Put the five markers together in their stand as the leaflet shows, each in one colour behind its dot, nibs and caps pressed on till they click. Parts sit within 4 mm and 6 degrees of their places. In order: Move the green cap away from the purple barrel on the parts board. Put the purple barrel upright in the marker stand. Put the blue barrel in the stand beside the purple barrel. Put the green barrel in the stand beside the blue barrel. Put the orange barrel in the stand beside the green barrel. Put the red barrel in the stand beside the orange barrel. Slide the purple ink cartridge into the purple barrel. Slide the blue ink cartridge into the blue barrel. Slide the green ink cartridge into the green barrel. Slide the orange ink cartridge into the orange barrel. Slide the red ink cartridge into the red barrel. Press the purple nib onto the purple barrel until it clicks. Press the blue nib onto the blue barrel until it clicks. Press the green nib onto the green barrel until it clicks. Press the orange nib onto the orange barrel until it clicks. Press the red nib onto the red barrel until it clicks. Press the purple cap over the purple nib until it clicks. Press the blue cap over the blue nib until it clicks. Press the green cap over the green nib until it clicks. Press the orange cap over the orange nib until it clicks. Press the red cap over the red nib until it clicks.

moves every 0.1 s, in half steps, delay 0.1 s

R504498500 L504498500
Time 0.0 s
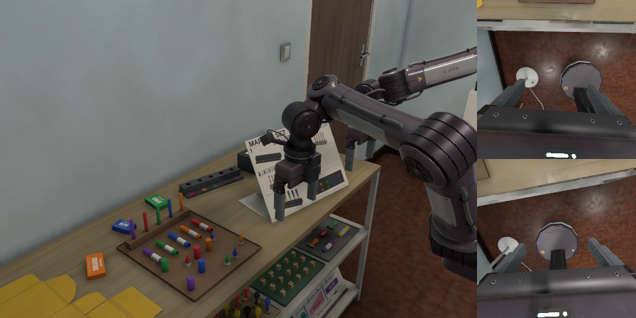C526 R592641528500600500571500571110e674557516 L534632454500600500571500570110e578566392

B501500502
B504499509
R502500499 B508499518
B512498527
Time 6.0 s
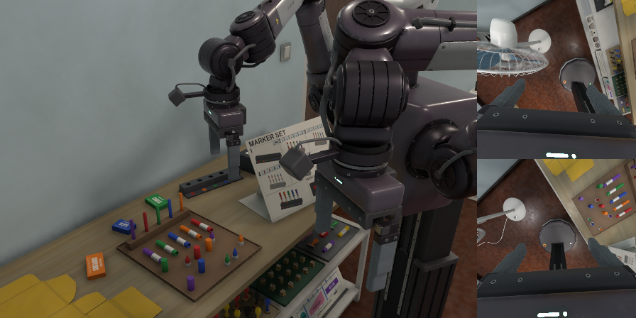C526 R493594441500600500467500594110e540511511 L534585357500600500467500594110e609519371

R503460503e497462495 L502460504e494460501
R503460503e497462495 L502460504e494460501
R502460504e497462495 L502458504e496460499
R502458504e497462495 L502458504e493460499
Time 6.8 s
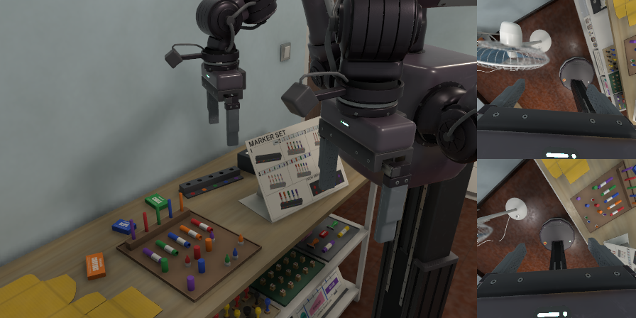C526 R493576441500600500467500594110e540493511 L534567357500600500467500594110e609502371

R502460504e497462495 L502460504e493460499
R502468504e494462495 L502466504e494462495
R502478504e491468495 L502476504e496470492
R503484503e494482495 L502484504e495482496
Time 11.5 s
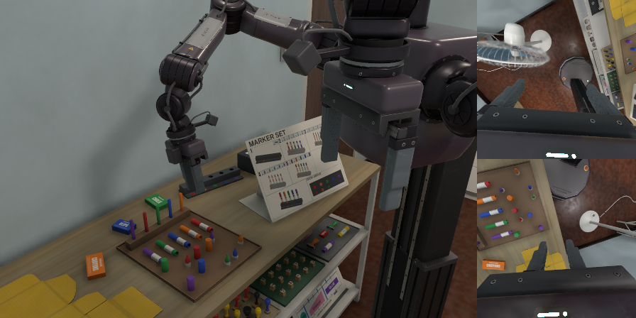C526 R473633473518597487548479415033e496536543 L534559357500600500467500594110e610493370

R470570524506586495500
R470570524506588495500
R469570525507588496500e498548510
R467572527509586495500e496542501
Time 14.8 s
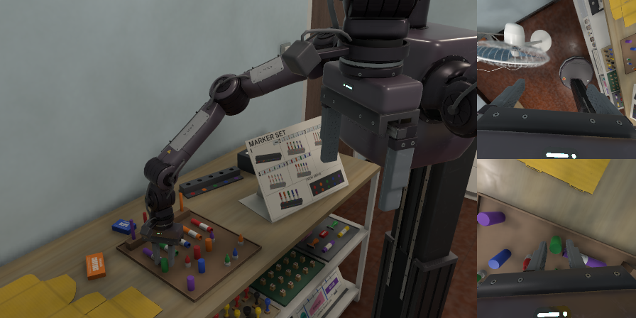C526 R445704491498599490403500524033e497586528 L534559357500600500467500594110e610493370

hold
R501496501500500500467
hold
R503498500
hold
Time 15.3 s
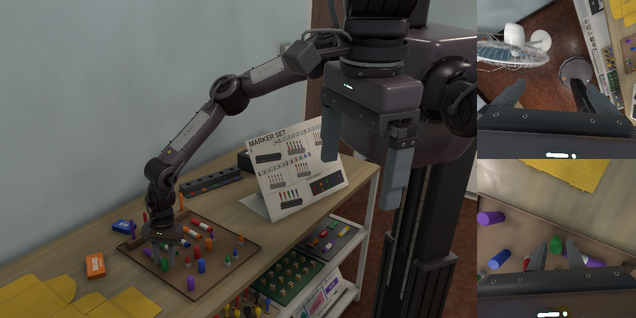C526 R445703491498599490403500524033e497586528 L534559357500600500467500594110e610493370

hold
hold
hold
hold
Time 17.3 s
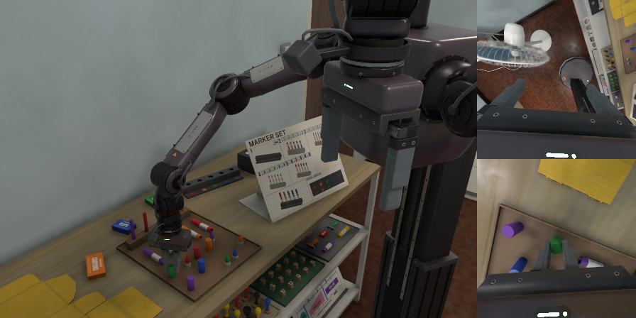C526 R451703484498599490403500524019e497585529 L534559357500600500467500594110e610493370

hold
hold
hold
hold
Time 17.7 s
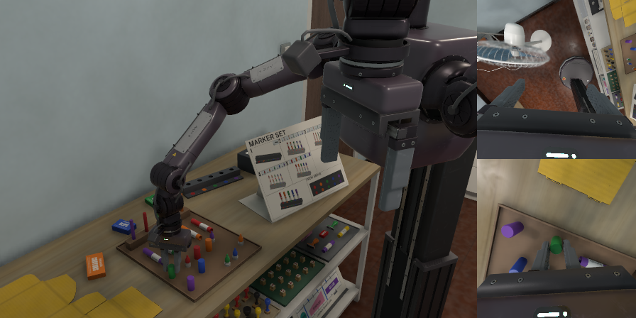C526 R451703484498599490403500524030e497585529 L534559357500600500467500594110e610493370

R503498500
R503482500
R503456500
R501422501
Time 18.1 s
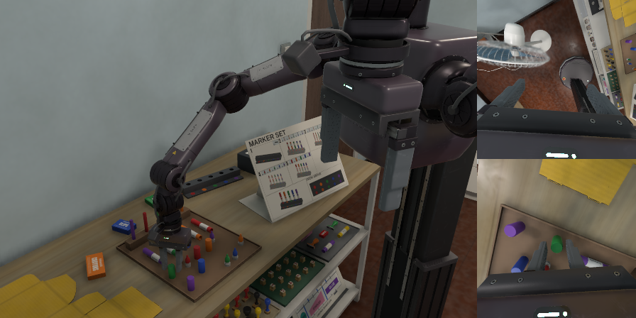C526 R452701484498599490403500524032e496584530 L534559357500600500467500594110e609493370

R501390501
R501374501e489434539
R503372500e494434535
R503390500501500499500e499448525
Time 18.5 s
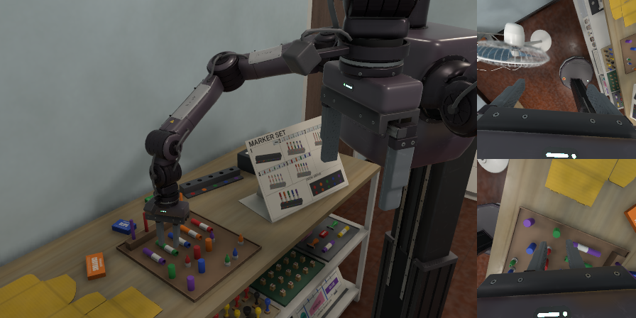C526 R451677484497599489403500524032e495572540 L534559357500600500467500594110e610493370

R503418500e499464514
R503448500
R501478501
hold
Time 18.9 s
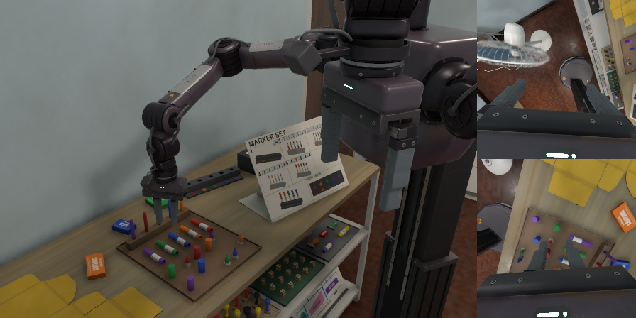C526 R451661484497599490403500524032e495563546 L534559357500600500467500594110e609494370

hold
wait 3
R504500502
hold
hold
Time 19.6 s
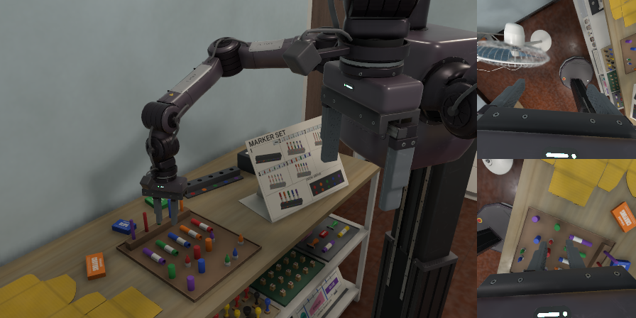C526 R452661484498599490403500524032e495563546 L534559357500600500467500594110e609494370

R503498500
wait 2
R502498496499500501500
R498500486497502505500
R495504470495504510500e499516490
R491504451492506512500e499528484
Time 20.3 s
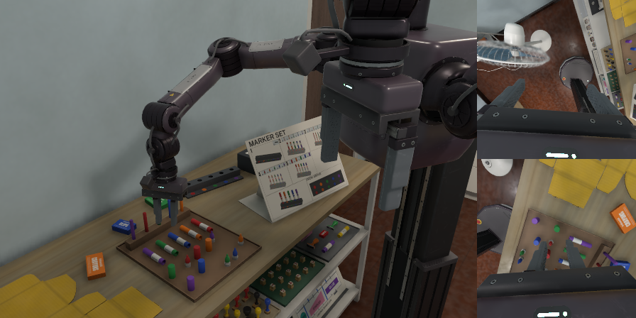C526 R451662483496599489403499525032e495563545 L534559357500600500467500594110e609494370

R486502437488510516500e500536482
R484498428485516519500e504542486
R482492420482522522500e506548486
R478486418479528524500e509554484
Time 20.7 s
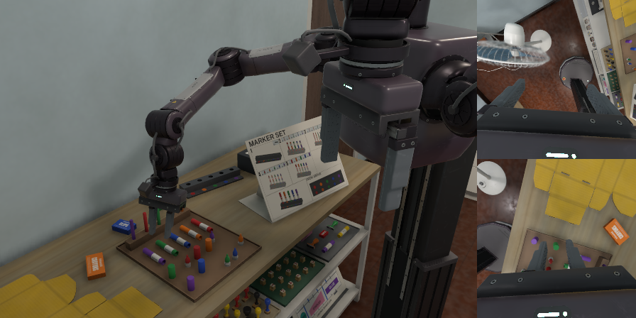C526 R448662469483597482406490533032e495571543 L534559357500600500467500594110e609493370

R474478424476536524500e515558487
R471470435473544524500e521562487
R467466454472552520500e526566487
R464466478472560517500e532568490
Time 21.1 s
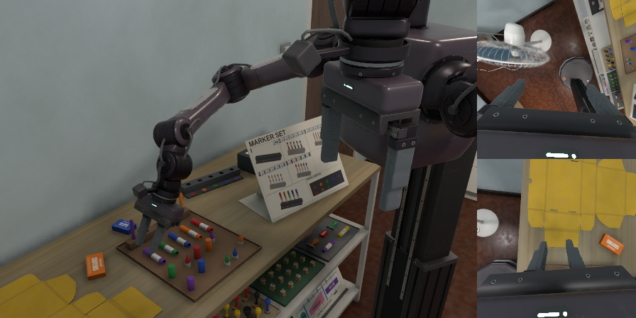C526 R442658452461588473421483559032e498583540 L534559357500600500467500594110e610493370

R464468505472568514500e536568492
R467474535475574511500e543566494
R474482564478576506500e547562496
R485492586483578502500e548556497
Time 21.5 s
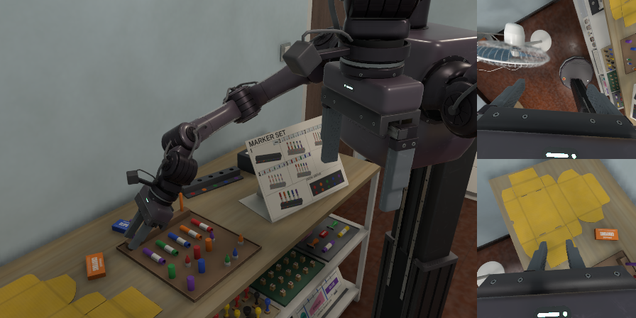C526 R433651454439578485470494595032e510602539 L534559357500600500467500594110e609493370

R494504602487576498500e547550498
R507512609490574495500e545544500
R518518610495568494500
R528520604498562491500
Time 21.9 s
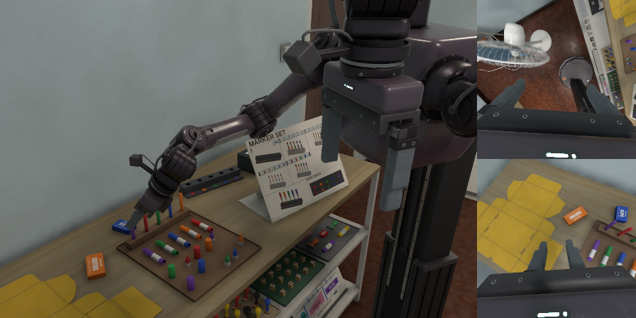C526 R432652474439579510520503598032e518610539 L534559357500600500467500594110e609493370

R532518592499554493500
R533516575500544494500
R528512558502532493500
R519508536502520496500
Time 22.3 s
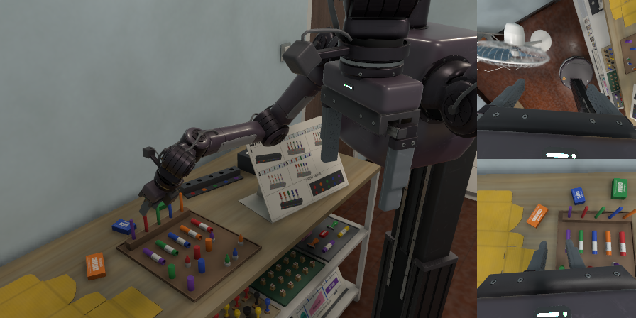C526 R439657496455583533561501579032e528617540 L534559357500600500467500594110e609493370

R510502518501510499500
hold
hold
hold
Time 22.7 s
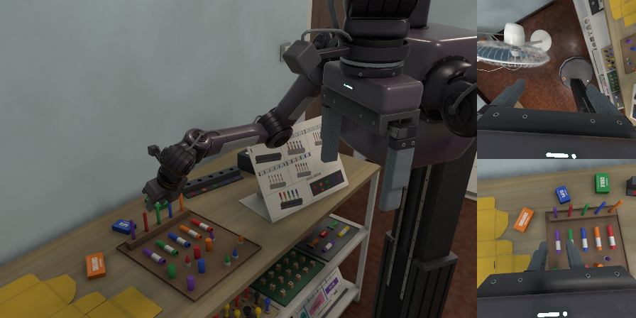C526 R441658499459583537566500575032e529617540 L534559357500600500467500594110e609493370

hold
R489486497
R476484492501498501500
R471528488503498503500
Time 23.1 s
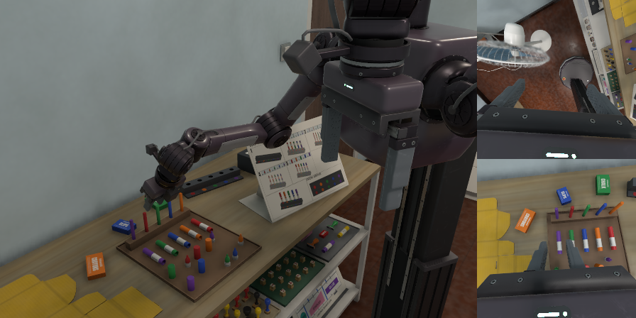C526 R438656498458583537566500575032e526616539 L534559357500600500467500594110e609493370

R472578490503500503500
R489606499501500504500
R511616506501500504500
R529612514501500504500
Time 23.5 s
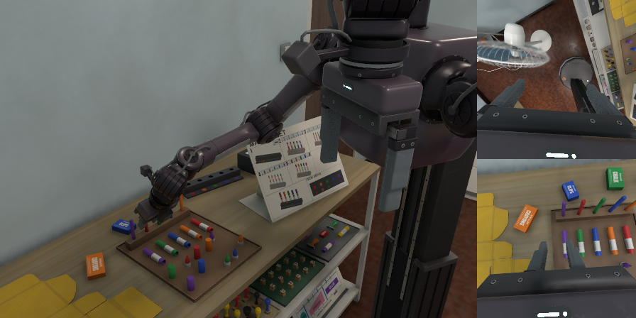C526 R435674497456581539566500575032e521613539 L534559357500600500467500594110e609493370

R535600515501498504500
R526578511
R515552505
R506526500
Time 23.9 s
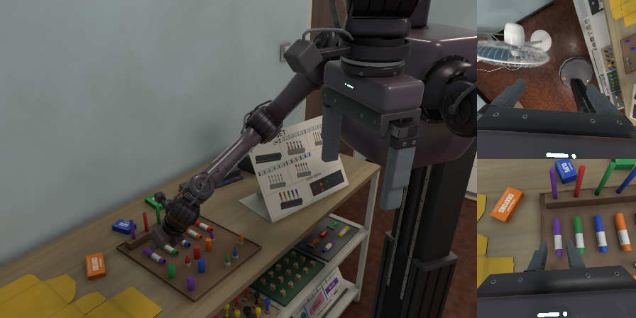C526 R440694499454580539565500576032e521613539 L535559357500600500467500594110e610493370

R503508500500500500500
hold
hold
R501510504
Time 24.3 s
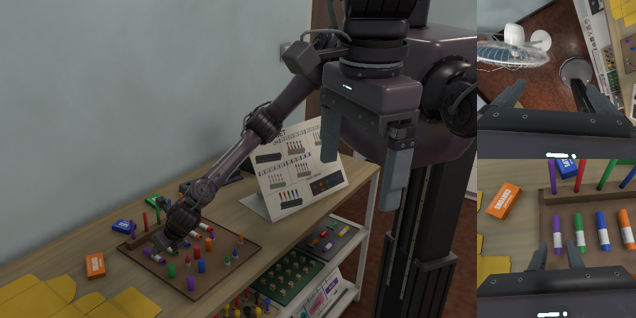C526 R440696499454580539565500576032e521613538 L534559357500600500467500594110e609493370

R498524507499502499500
R500532506
R500532503
R503530500
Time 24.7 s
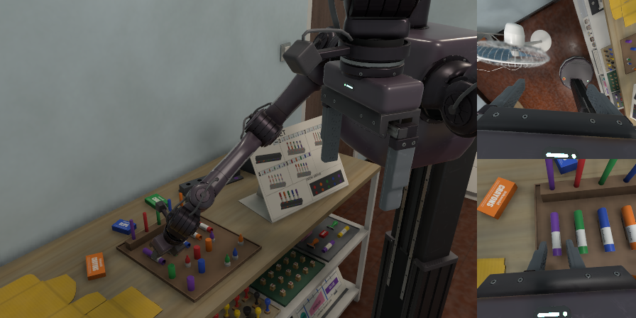C526 R440703500455580540566500575032e521614534 L534559357500600500467500594110e609493370

R501522501
R503514500
R503508500500500500467
Re491494492
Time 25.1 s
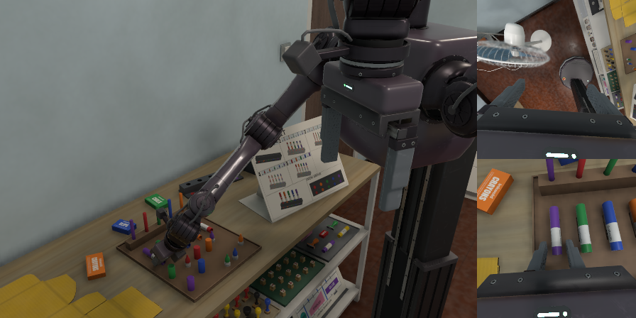C526 R440706500455580540566500575032e521614532 L534559357500600500467500594110e609493370

hold
hold
hold
hold
R503496503
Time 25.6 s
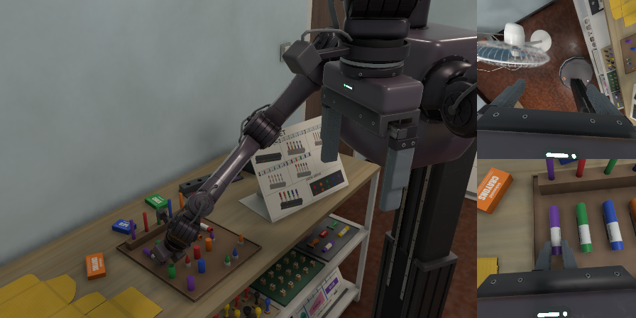C526 R440707500455580540566500575016e519614531 L534559357500600500467500594110e609493370

R503476503
R500448506
R497420511501498499500
R492400524503494495500
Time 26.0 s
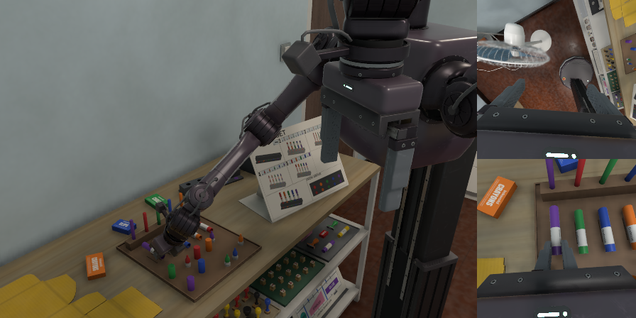C526 R440696501455580539565499576016e521613538 L534559357500600500467500594110e609493370

R483392544505490488500
R474396564507484483500
R469408582510480478500
R468422596511476474500
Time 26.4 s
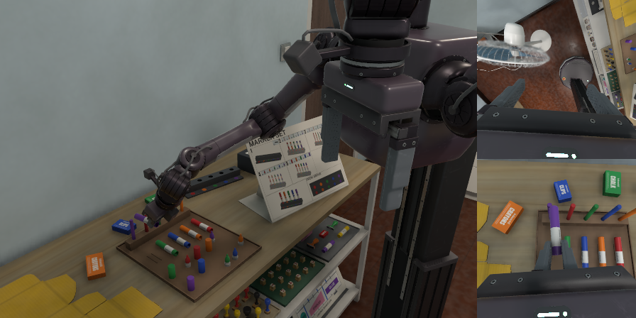C526 R434674514461584538555488583016e525612546 L534559357500600500467500594110e609493370

R469438606513472470500e484488501
R472450616513468467500e470476503
R478460622515466465500
R486470625516464461500
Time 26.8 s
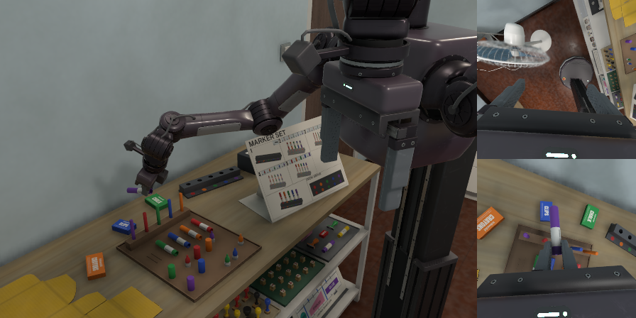C526 R428663539472588539528469591016e521608548 L534559357500600500467500594110e609493370

R496478627518462460500
R506484629516462458500
R517492630518460457500
R528498628518458457500
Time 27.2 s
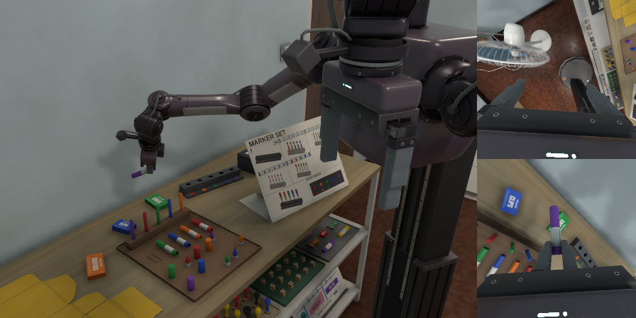C526 R428660567489589544488455588016e514597554 L534559357500600500467500594110e609493370

R543504626518458457500
R556506622518456457500
R566510616518456457500
R576516609518458457500
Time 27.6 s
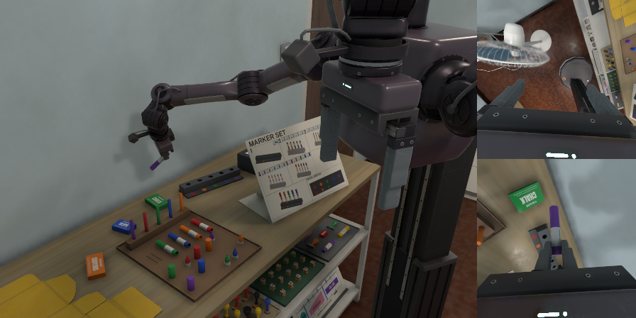C526 R439662595502584554445455571016e515590563 L534559358500600500467500594110e609493370

R581518597518462460500
R581516581515466465500
R566512559510474472500
R549508540507482481500
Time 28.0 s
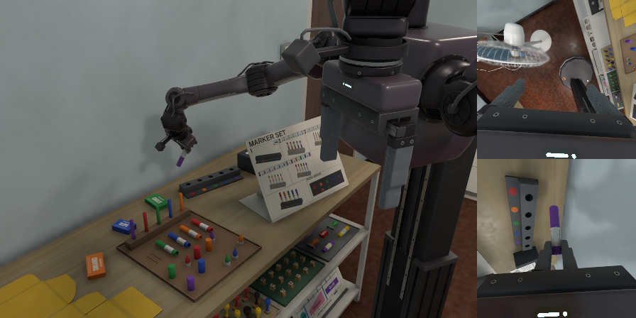C526 R455666613508576564419467549016e523587572 L534559358500600500467500594110e609493370

R527504519505492490500
hold
hold
hold
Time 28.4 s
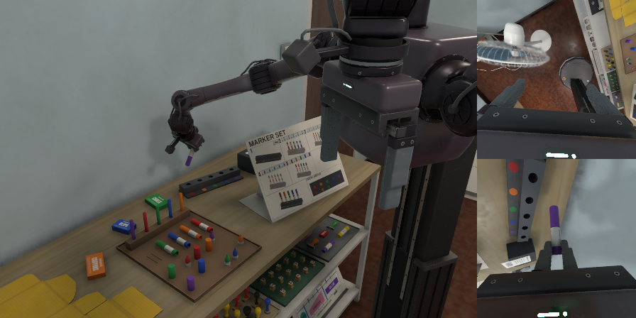C526 R458667616509574566416470545016e524586574 L534559358500600500467500594110e609493370

hold
hold
R504496499
hold
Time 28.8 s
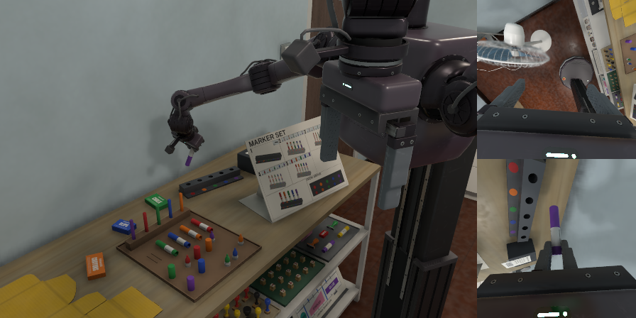C526 R458667616509574566416470545016e524586574 L534559358500600500467500594110e609493370

R503496497
hold
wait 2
R521502508502496496500
R540506521503494489500
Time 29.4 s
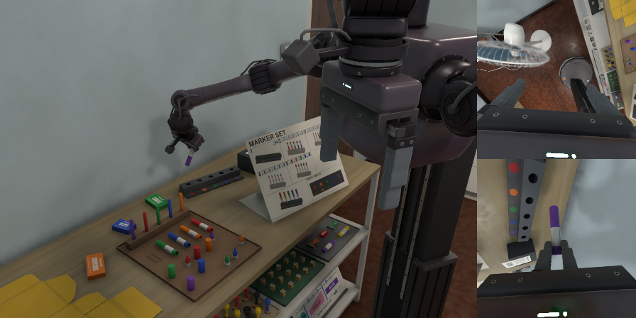C526 R458667616509574566416470545016e524586574 L534559358500600500467500594110e609493370

R562514533505492485500
R580520541507490478500
R594522550509486474500
R598522552509486471500
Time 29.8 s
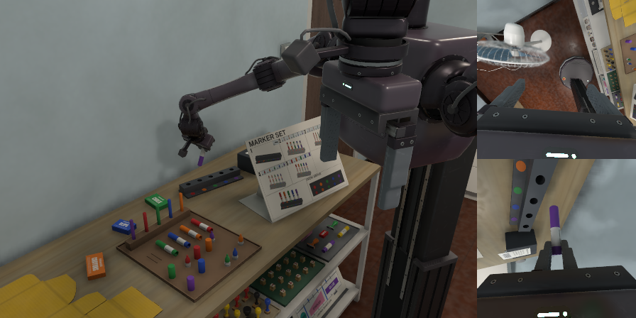C526 R470670623513570570410479539016e529585578 L534559358500600500467500594110e609493370

R595522549509486474500
R585522544508488476500
R561520532505492482500
R533520516502496490500
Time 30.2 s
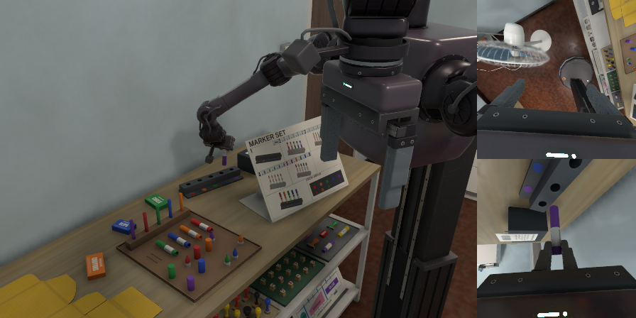C526 R490676634519562576404496528016e535582582 L534559358500600500467500594110e609493370

R515510505502498496500
R506502500
hold
hold
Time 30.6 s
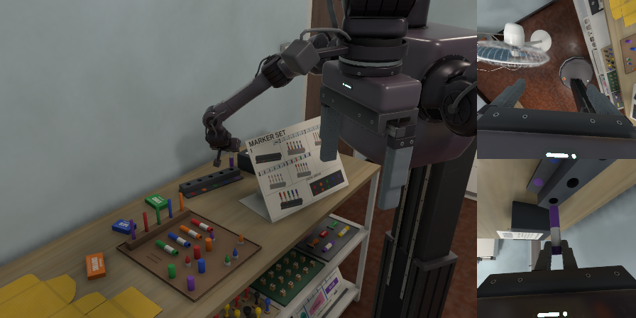C526 R494679637520560577403500526016e536583582 L534559358500600500467500594110e609493370

hold
hold
R501500499
R501504499
R503508497
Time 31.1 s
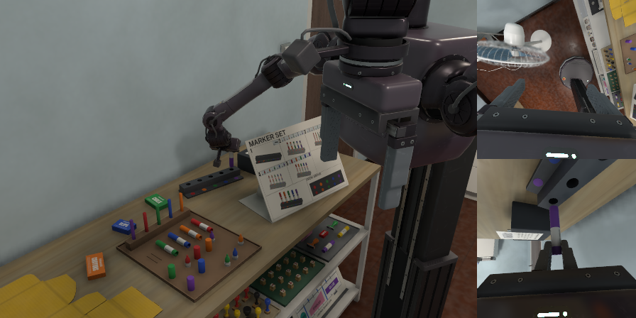C526 R494680637520560577403500526016e535583582 L534559358500600500467500594110e609493370

R503508497
R501508499
R501510499
R503510497
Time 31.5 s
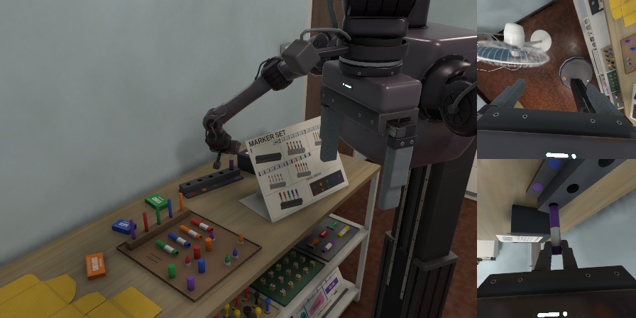C526 R494682636520560577403500526016e535585581 L534559358500600500467500594110e609493370

R503508497
R501506499
hold
hold
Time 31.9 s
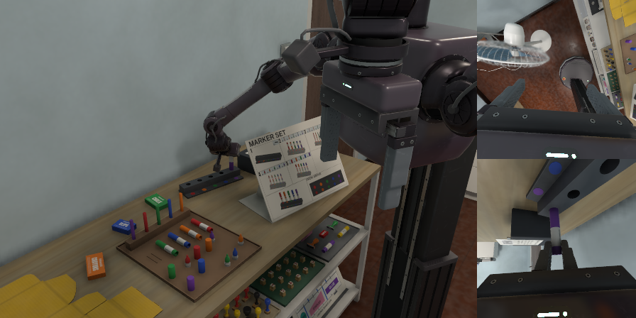C526 R494684636520560577403500526016e535586580 L534559358500600500467500594110e609493370

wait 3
R503500497
hold
hold
R501500499
R501508499
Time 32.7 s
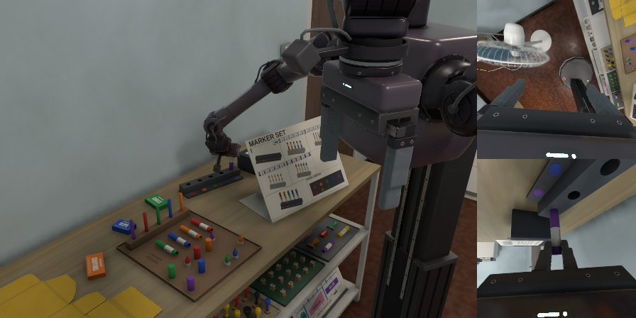C526 R494684636520560577403500526016e535587580 L534559358500600500467500594110e609493370

R501518499
R501520499
R503518500500500500514
R503510500
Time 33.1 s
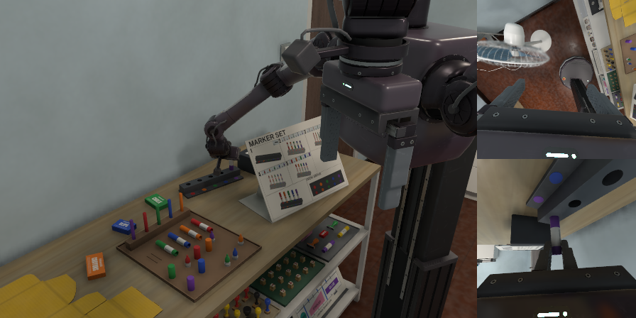C526 R494688636521560577403500526016e534590578 L534559358500600500467500594110e609493370

hold
hold
hold
hold
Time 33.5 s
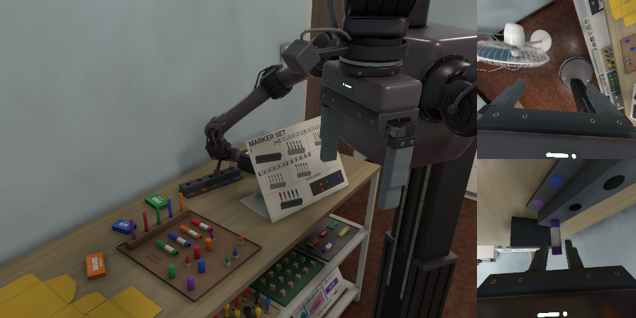C526 R494689636521560577403500526030e534591577 L534559358500600500467500594110e609493370

R502494496
R498474483
R491456465498502504500
R467462436495518521500
